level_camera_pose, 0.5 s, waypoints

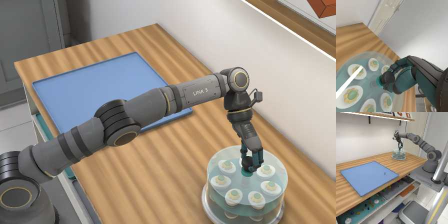R 213 856 832, 0 100 1, 36 1 -93, 28, tips 9 18 104, 21 59 105, 6 60 105. Base. Camera 1021, 0 64 77, 100 0 0
R553714458500600501536501407028t500500500i500500500m500500500 B500500500

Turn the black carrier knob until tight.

R553712458500600501535501406035t500496500i500504500m500503500
